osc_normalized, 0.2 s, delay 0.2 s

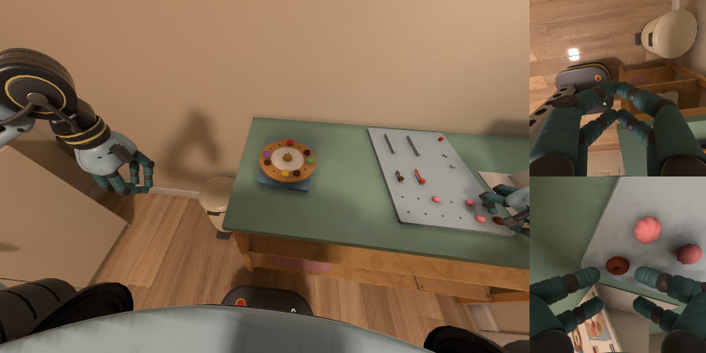R 386 -600 22, 18 -35 -92, 88 48 -1, 31, tips 19 -24 109, 19 24 109, -19 24 109, -19 -23 109. L 323 315 127, 0 -1 -100, 98 -17 0, 0, tips 18 5 130, 19 -8 130, -19 -7 131, -19 6 130. Base. Camera 126 7 455, 60 6 -80, 11 -99 0

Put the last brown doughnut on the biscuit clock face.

[0.000, 0.000, 0.000, 0.000, 0.000, 0.000, 0.48, 0.000, 0.016, 0.000, 0.000, -0.017, 0.000, 0.000, -0.015, 0.000, 0.000, 0.017, 0.000, 0.000, 0.000, 0.000, 0.000, 0.000, 0.000, 1.00, 0.000, 0.000, 0.000, 0.000, 0.000, 0.000, 0.000, 0.000, 0.000, 0.000, 0.000, 0.000, 0.000, 0.000, 0.000]
